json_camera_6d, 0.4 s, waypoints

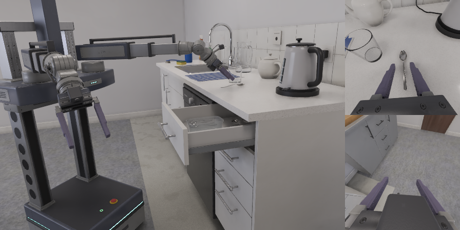R -211 58 666, 43 83 -36, -86 26 -43, 80. L 309 -201 1412, 73 60 32, 19 27 -94, 41. Camera 428, -6 -96 -29
{"right": {"position": [-0.211, 0.058, 0.666], "rotation": [0.264, -0.499, -0.825, -0.863, 0.261, -0.434], "gripper": 0.080}, "left": {"position": [0.309, -0.201, 1.412], "rotation": [0.650, -0.755, -0.087, 0.193, 0.275, -0.942], "gripper": 0.041}}

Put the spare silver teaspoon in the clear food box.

{"right": {"position": [-0.210, 0.065, 0.669], "rotation": [0.261, -0.504, -0.823, -0.862, 0.261, -0.434], "gripper": 0.080}, "left": {"position": [0.309, -0.193, 1.415], "rotation": [0.645, -0.759, -0.090, 0.193, 0.275, -0.942], "gripper": 0.041}}
